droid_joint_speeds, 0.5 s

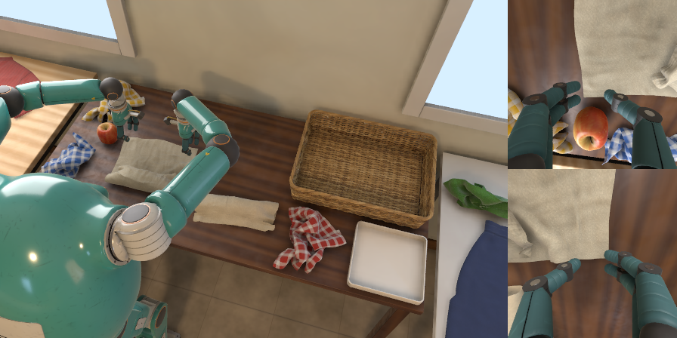R joints 85 36 -77 68 83 -78 47, 559 -111 812, 0 -1 -100, 100 6 0, 34, tips 0 -26 146, 12 25 147, -12 26 147. L joints 83 41 -75 80 -102 78 -121, 546 122 823, 7 0 -100, -100 -4 -7, 34, tips 0 26 146, 12 -25 146, -12 -25 147. Torso joints 467. Base. Camera -326 -588 2050, 56 15 -81, 28 -96 2

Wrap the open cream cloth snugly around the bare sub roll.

[-0.03, -0.06, -0.01, -0.05, -0.04, 0.05, 0.02, 0.73, 0.000, 0.000, 0.000, 0.000, 0.000, 0.000, 0.000, 0.000, 0.000, -0.07, -0.01, -0.01, -0.07, 0.02, -0.02, 0.03, 0.73, 0.000, 0.000, 0.000, 0.000, 0.000, 0.000, 0.000, -0.002, 0.000, 0.000, 0.000, 0.000, 0.000]
